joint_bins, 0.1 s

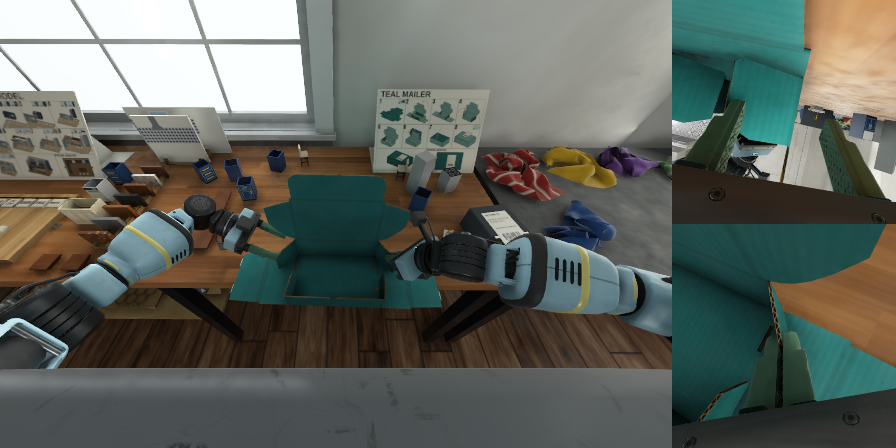R joints 79 52 -84 123 38 -54 44, 471 -144 860, 49 36 -79, 59 -81 -1, 2. L joints 68 37 -56 67 123 -76 87, 515 161 853, -18 -88 -44, 98 -19 -1, 62. Torso joints 450. Base. Head 0 50. Camera 165 0 1360, 64 0 -77, 0 -100 0

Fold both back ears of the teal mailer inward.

128 128 128 128 128 128 128 0 128 124 127 129 125 132 131 143 128 128 128 128 128 128
